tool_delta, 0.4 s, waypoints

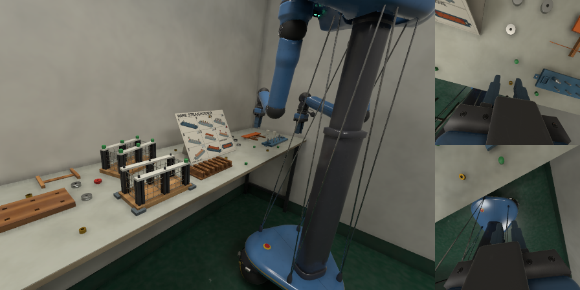R 570 274 1308, 0 100 1, 83 0 56, 19. L 300 263 1371, -6 100 1, 56 3 83, 32. Base. Camera 439, 2 30 95, 100 -7 0

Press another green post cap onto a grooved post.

R500500500 L420602552497496507500 B500500500
